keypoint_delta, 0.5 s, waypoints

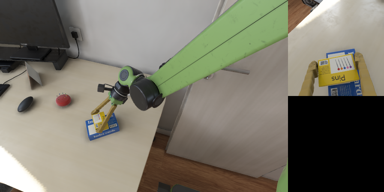R -178 545 361, -58 76 -28, -43 0 90, 84. Camera 1373, 4 72 69, 100 -5 0

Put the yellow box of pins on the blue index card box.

R501510511489501513504500499
